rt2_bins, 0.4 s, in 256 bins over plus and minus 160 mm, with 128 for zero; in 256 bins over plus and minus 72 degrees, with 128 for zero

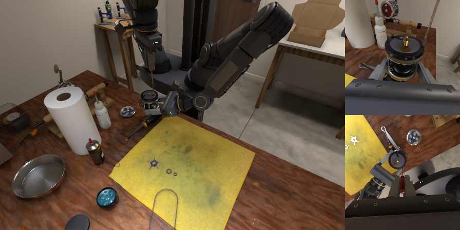R 386 89 242, 0 0 -100, -42 -91 0, 11. L 412 99 72, 31 -89 -34, -95 -32 -1, 69. Base. Camera 863 514 594, -60 -41 -69, -56 83 0

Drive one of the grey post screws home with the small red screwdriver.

0 127 127 127 128 128 36 255 128 128 128 128 128 128 117 128 128 128
